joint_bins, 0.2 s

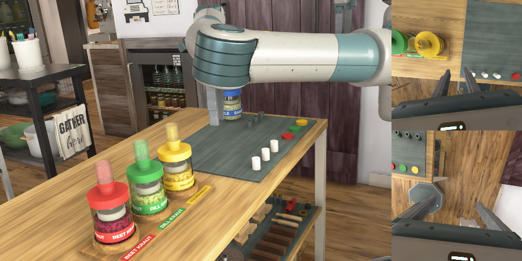R joints 117 86 -81 128 -65 116 -132, 348 -465 278, 0 0 -100, 0 -100 0, 128. L joints 107 60 -93 121 -78 96 -106, 495 317 191, 0 1 -100, 22 -98 -1, 40. Torso joints 630. Base. Camera -35 1207 532, 53 -78 -34, -84 -53 -10

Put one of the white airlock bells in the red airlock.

128 128 128 128 128 128 128 255 117 120 119 148 112 111 167 80 128 128 128 128
